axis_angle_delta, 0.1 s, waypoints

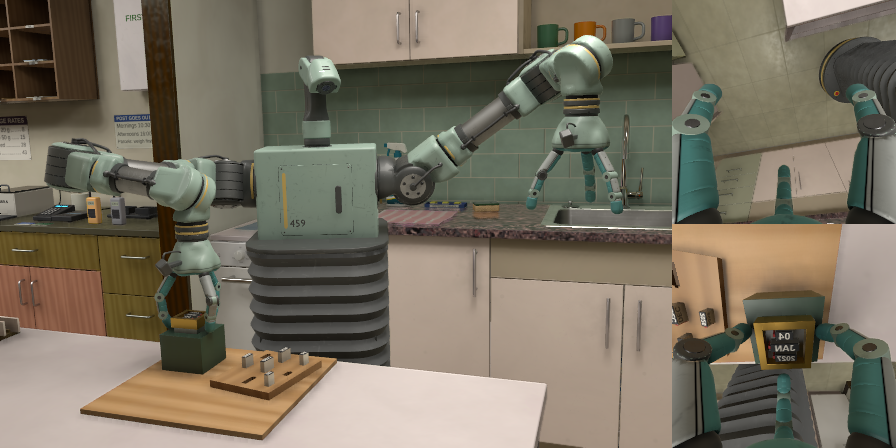R 417 -198 91, 2 0 -100, -75 -66 -1, 81, tips 0 -49 147, 42 24 147, -42 24 147. L 396 494 290, 0 0 -100, 0 -100 0, 142, tips 0 82 147, 71 -41 147, -71 -41 147. Camera 1620 144 463, -98 -7 -16, -6 100 -3

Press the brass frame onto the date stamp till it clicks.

right position: 0.0 0.0 2.3; rotation: 0.23 -0.38 0.90 0.5; gripper: 8.1; thumb: 0.0 0.0 0.0; index: 0.0 0.0 0.0; middle: 0.0 0.0 0.0
left position: 0.1 0.0 0.0
